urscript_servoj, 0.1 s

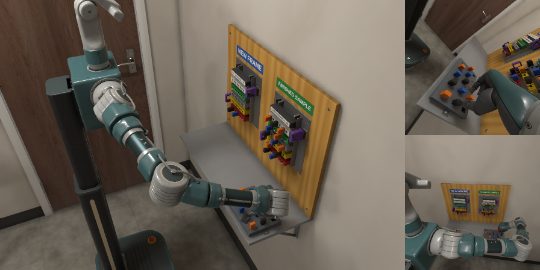R joints 44 74 -58 62 132 -78 -125, 465 -465 986, 26 11 -96, -6 99 10, 9, tips 16 29 125, 15 64 125, 6 43 74, -10 40 66, -22 39 60. Torso joints 837. Base. Camera 10 -1183 1974, 26 74 -62, 94 -35 -3
servoj([0.7604, 1.2941, -1.0130, 1.0852, 2.3048, -1.3697, -2.1809])
rq_move(230)
set_thumb([0.016, 0.029, 0.125])
set_index([0.015, 0.064, 0.125])
set_middle([0.006, 0.043, 0.074])
set_ring([-0.010, 0.040, 0.066])
set_little([-0.022, 0.039, 0.060])
set_torso([0.837])
set_base([0.000, 0.000, 0.0000])

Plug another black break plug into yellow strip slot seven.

servoj([0.8149, 1.2458, -1.0790, 0.9582, 2.3300, -1.4427, -2.2595])
set_middle([0.006, 0.043, 0.073])
set_ring([-0.010, 0.040, 0.065])
set_little([-0.021, 0.040, 0.060])
set_base([0.000, 0.000, 0.0001])
